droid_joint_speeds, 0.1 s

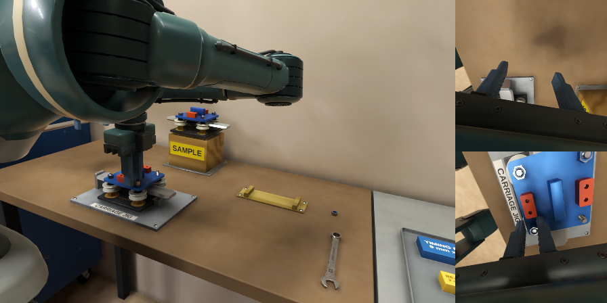R joints 81 25 -100 131 -105 85 17, 267 -49 83, 0 0 -100, 100 0 0, 19. L joints 99 53 -102 120 -88 83 -39, 387 201 152, 0 0 -100, 97 -26 0, 70. Torso joints 414. Base. Camera -208 -483 365, 87 38 -32, 41 -91 6

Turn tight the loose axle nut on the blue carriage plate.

[0.02, 0.25, -0.01, 0.02, 0.00, -0.04, -0.22, 0.84, 0.00, 0.01, 0.00, 0.00, 0.00, 0.00, -0.01, 0.36, 0.000, 0.000, 0.000, 0.00]
